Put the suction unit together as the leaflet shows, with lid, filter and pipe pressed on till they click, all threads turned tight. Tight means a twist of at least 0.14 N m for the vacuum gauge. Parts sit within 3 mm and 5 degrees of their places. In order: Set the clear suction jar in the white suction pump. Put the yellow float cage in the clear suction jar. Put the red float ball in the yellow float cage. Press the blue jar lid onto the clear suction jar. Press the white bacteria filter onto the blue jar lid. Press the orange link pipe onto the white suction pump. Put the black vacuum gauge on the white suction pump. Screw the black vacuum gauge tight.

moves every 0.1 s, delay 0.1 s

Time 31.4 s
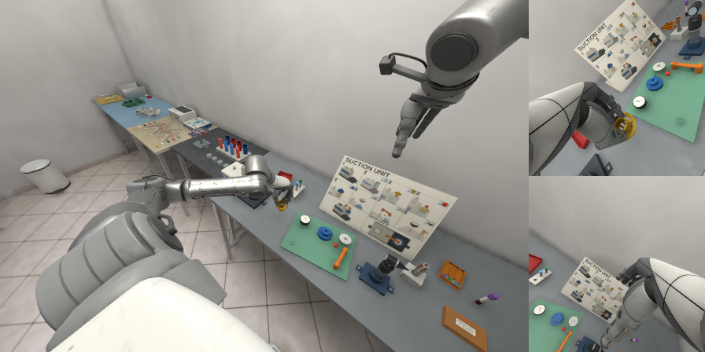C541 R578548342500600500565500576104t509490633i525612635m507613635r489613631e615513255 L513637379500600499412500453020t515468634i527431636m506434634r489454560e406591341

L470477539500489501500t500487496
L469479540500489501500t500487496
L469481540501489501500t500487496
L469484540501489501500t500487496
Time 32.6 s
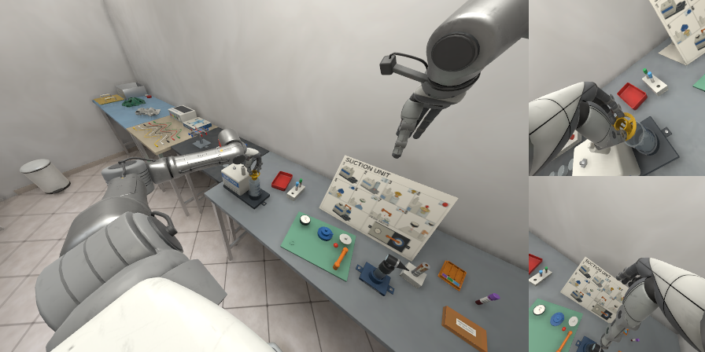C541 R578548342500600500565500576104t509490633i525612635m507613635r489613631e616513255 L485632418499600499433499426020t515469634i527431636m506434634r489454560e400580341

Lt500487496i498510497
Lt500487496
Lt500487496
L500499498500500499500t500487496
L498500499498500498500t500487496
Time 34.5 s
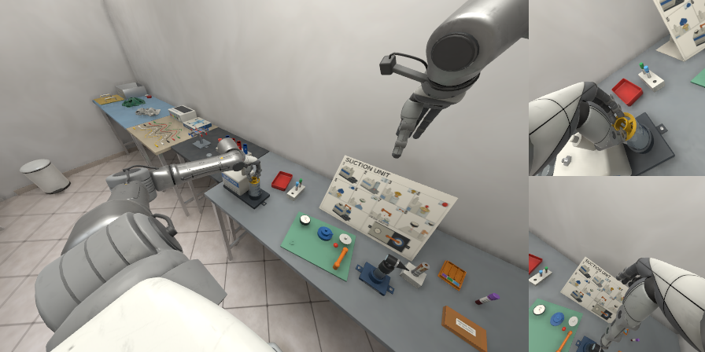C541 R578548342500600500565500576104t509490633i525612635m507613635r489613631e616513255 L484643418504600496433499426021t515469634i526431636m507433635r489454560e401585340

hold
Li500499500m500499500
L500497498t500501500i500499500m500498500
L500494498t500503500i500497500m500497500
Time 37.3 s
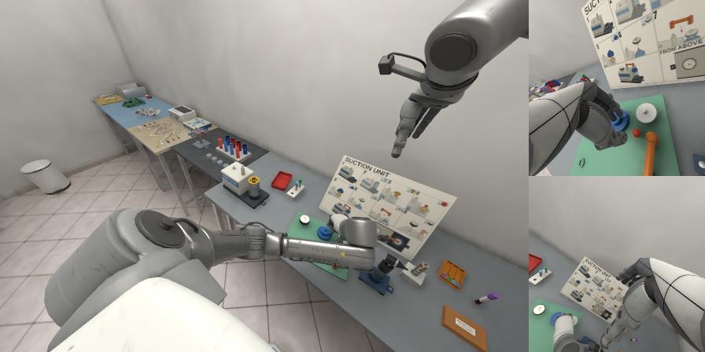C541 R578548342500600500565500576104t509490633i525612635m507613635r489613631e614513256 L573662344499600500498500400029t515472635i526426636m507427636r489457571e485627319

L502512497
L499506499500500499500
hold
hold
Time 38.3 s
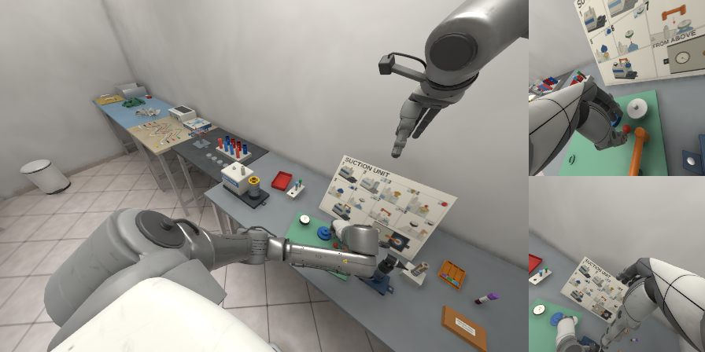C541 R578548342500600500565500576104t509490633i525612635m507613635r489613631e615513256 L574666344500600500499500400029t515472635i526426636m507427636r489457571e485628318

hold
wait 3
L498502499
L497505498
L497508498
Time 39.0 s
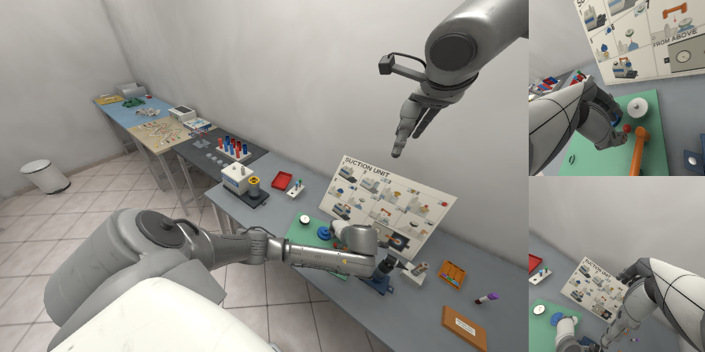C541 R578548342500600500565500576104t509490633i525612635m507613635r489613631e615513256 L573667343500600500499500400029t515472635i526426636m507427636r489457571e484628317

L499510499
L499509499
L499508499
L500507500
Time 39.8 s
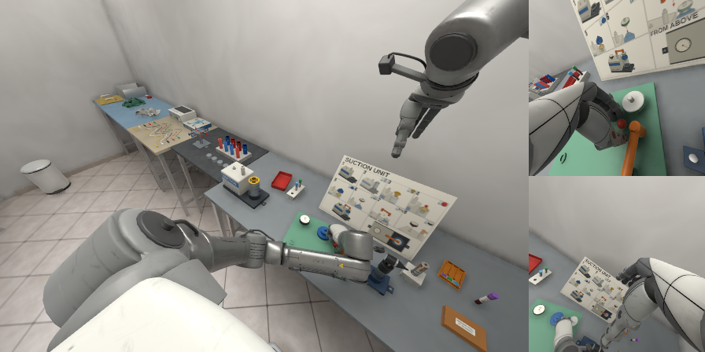C541 R578548342500600500565500576104t509490633i525612635m507613635r489613631e615513256 L573674343500600500499500400029t515472635i526426636m507428635r489457571e484629316

Lm499498500e501497503
hold
hold
L499501501t501496500i500503500m500500501
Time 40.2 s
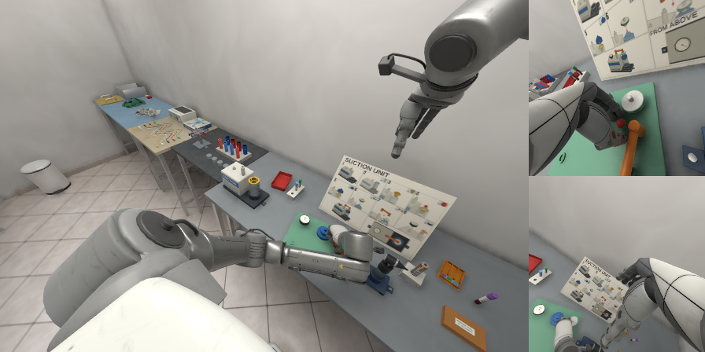C541 R578549342500600500565500576104t509490633i525612635m507613635r489613631e615513256 L573674343500600500499500400029t515472635i526426636m507428634r489457571e484629317

L499501502t501493500i500506500m500503501
L500501502i500506500m500503501
L500501502t501494500i500506500m500504501
Lt501494500i500506500m500504501
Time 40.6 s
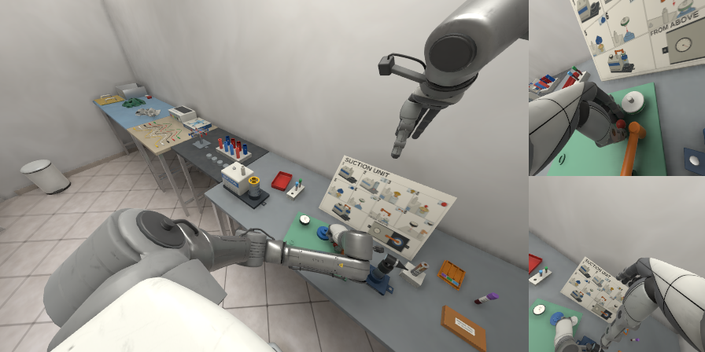C541 R578549342500600500565500576104t509490633i525612635m507613635r489613631e615513256 L573674344500600500499500400017t516465635i526432636m506433635r489457571e484629317

Lt501494500i500507500m500504501
Lt500499499i500501499m500505500
Lm500506500
Lt501497499i499503499m500501500
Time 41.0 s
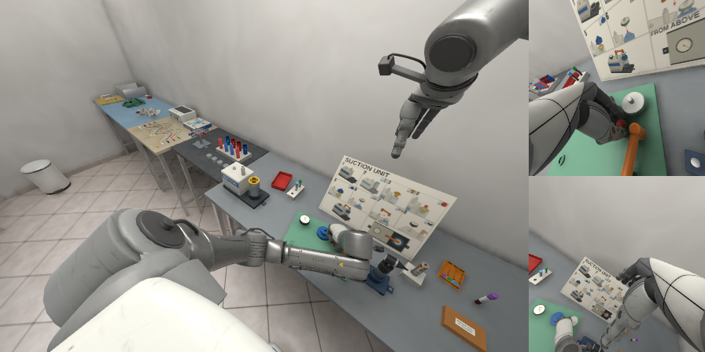C541 R578549342500600500565500576104t509490633i525612635m507613635r489613631e615513256 L573674345500600500499500400013t516465635i526434636m506437636r489457571e484629317

Lt501490498i499507499m500501499
Lt502485497i499509499m500502498r500500497
Lt502483495i498510497m500505497
L500498499t502484495r500500497
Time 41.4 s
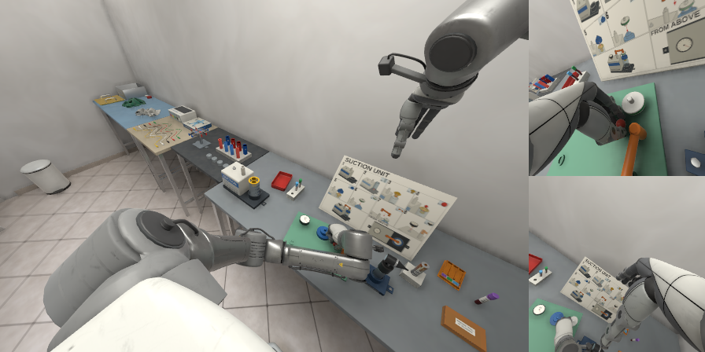C541 R578548342500600500565500576104t509490633i525612635m507613635r489613631e615513256 L573674344500600500499500400011t516463635i527435637m507437635r489456569e484629317

L499489500t501485496r500500497
L497477502500501500500t501486496r500500497
L488469509500504500500t501486496r500499497
L478466517500507500500t501485495r500499497e478492523
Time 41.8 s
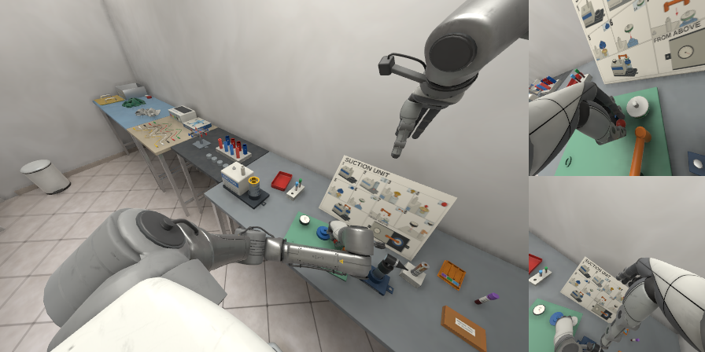C541 R578549342500600500565500576104t509490633i525612635m507613635r489613631e614513256 L571666346500600500496500400011t516463635i526435636m507437635r489456565e481628320

L469470524500508500500t501485495r500499497e469491527
L465474528500508500500t501485495r500499497e464490526
L463478529500508500500t501485496e461489523
L462480529500509501500t501485496r500499498e459487521
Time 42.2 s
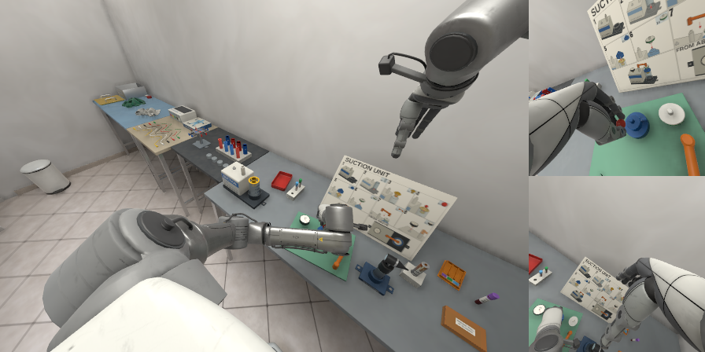C541 R578548342500600500565500576104t509490633i525612635m507613635r489613631e615513255 L557654358501600500484500401011t516463635i526435636m507437635r489455562e466624330

L462481529500509501500t501485496r500499499e459485520
L462481529500508500500t501485495r500499499e458484518
L462481529500508500500t501485495e458482516
L462482528500508500500t501485495e458479514
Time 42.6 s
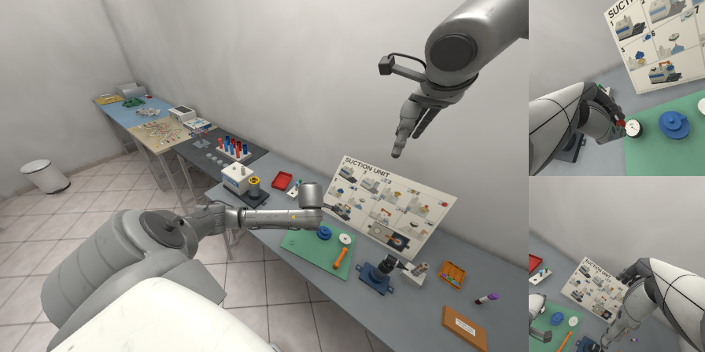C541 R578548342500600500565500576104t509490633i525612635m507613635r489613631e615513255 L540646372500600500470500404011t516463635i526435636m507437635r489454560e446617338

L462482529500508500500t501485496
L461483529500508500500t501485496
L461483529500508500500t501485496
L461484529500508500500t501485495
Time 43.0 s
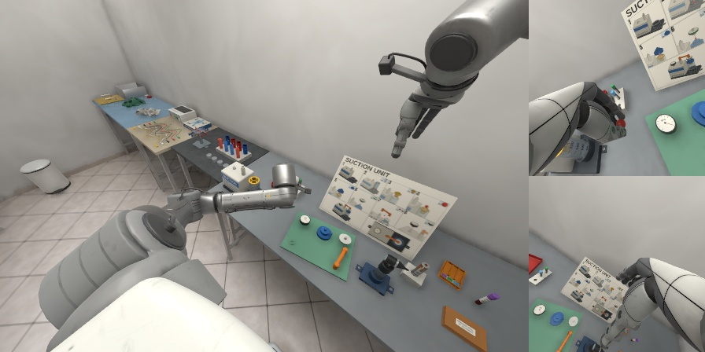C541 R578548342500600500565500576104t509490633i525612635m507613635r489613631e615513255 L523639385500600500459500409011t516463635i526435636m507437635r489454560e427606342

L462485529500509500500t501485495
L462486530500508500500t501485495e465468504
L462486531500508500500t501485495
L461487531500508500500t501485496
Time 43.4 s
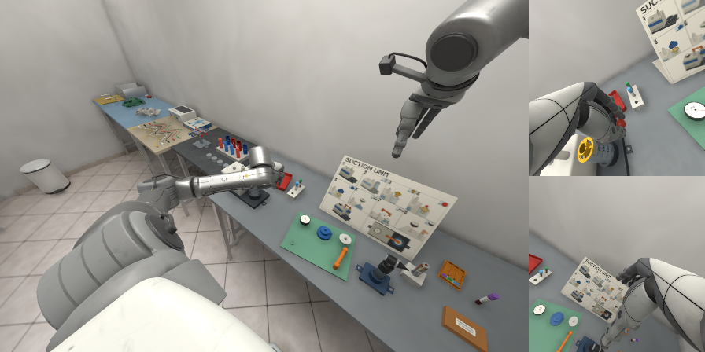C541 R578548342500600500565500576104t509490633i525612635m507613635r489613631e615513255 L507633399500600500447500415011t516463635i526435636m507437635r489454560e411592343

L461489531500508500500t501485496
L461492531501508500500t501485496
L464498529501508500500t501485495
L469504525500507500500t501485495m500504498
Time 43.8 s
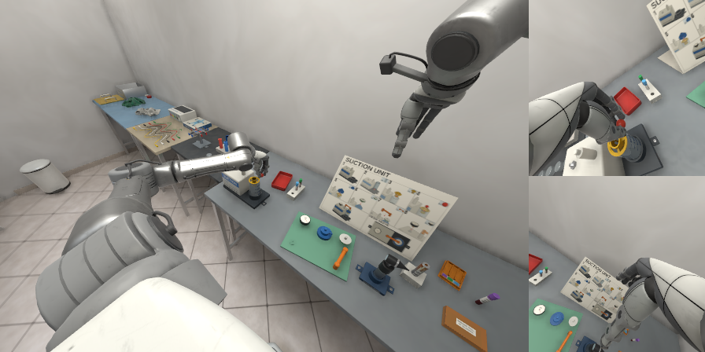C541 R578548342500600500565500576104t509490633i525612635m507613635r489613631e616513255 L490630413500600500436500423011t516463635i526435636m507437635r489454560e401580342

L480511515500504500500t501485495
L491515505t501485496
L498511500t501486496
L500505499t501486496
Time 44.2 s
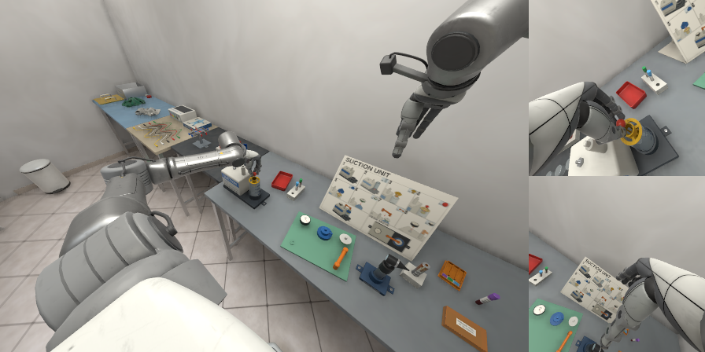C541 R578548342500600500565500576104t509490633i525612635m507613635r489613631e616513255 L484636418500600499434500425011t516463635i526435636m507437635r489454560e400580341

Lt501485495
Lt501485496
Lt501485496
Lt501486496
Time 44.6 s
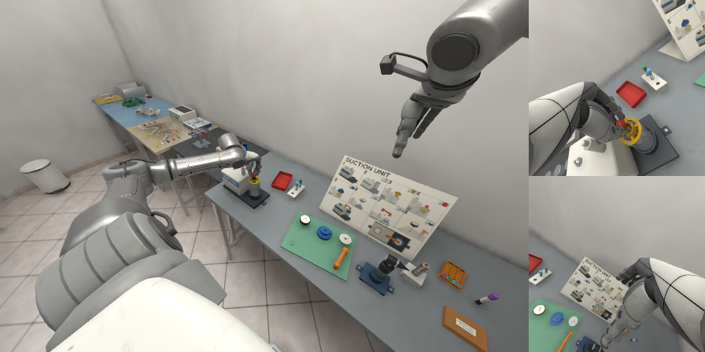C541 R578548342500600500565500576104t509490633i525612635m507613635r489613631e616513255 L484637418500600500434500425011t516463635i526434636m507437635r489454560e400580341

Lt501485495
Lt501485495
L501498497t501485495
Lt501486496
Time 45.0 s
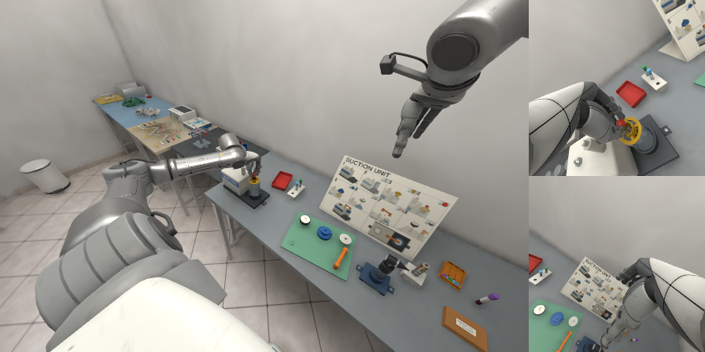C541 R578548342500600500565500576104t509490633i525612635m507613635r489613631e616513255 L484636418500600500434500425011t516463635i526434636m507437635r489454560e400580341

L501498497t500486496
Lt500485496
Lt501485495m500504499
Lt501485495
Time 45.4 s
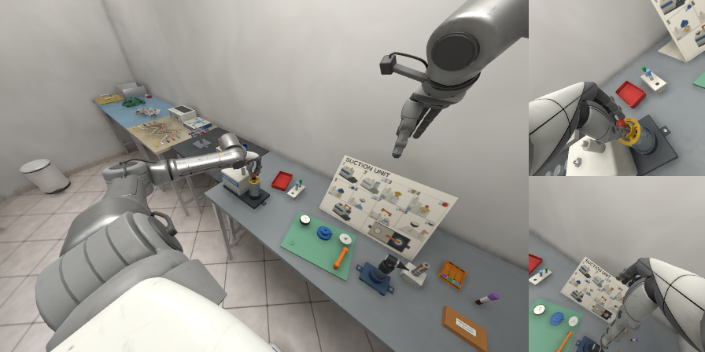C541 R578548342500600500565500576104t509490633i525612635m507613635r489613631e616513255 L485636417500600500434500425011t516463635i526435636m507437635r489454560e400580341

Lt500485495
Lt500486496
Lt500486496
Lt500486496
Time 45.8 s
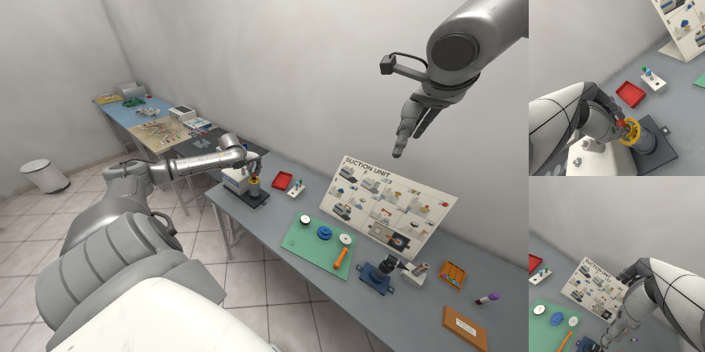C541 R578548342500600500565500576104t509490633i525612635m507613635r489613631e616513255 L485636417500600500434500425011t516463635i526434636m507437636r489454560e400580341

Lt500485495
L499499498t500485495
L497501497t500485495
L497503497t500486496
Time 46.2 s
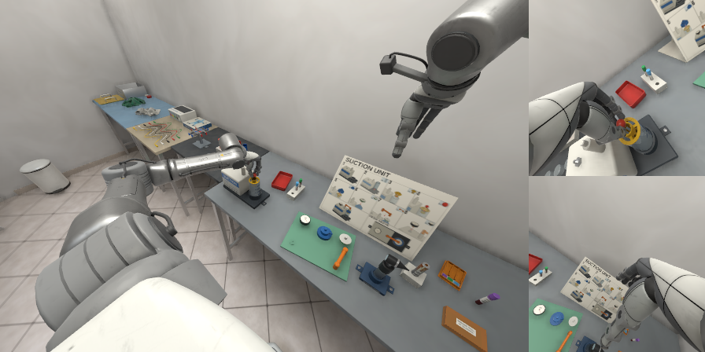C541 R578548342500600500565500576104t509490633i525612635m507613635r489613631e616513255 L484637417500600500434500425011t516463635i526434636m507437636r489454560e399580341

L498503498t500486496
L500503498t500486496
L500503498t500485495
L500502498t500485495
